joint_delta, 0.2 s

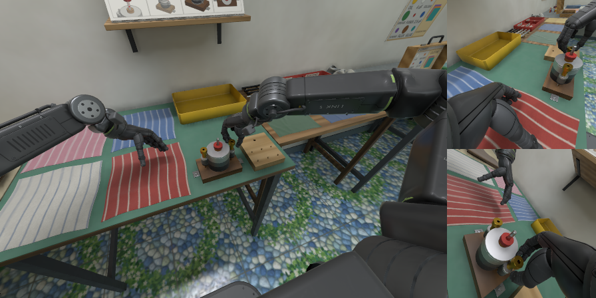R joints 125 61 -125 123 -100 47 -143, 487 -191 108, -1 0 -100, 88 48 -1, 25, tips 12 21 105, 19 57 105, 6 58 105, -8 33 55, -18 32 50. L joints 90 34 -90 81 113 -64 15, 536 49 84, -52 -23 -83, -72 63 28, 81, tips 13 10 103, 18 -89 104, 3 -90 105, -11 -90 102, -24 -88 86. Torso joints 594. Base. Head -20 45. Camera 131 -30 467, 66 -24 -71, -34 -94 0

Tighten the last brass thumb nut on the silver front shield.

R485511512475590471334499t500500499i501500500m500500500r500501500l500500500 L500501500501500500500500 B500500500 E500500
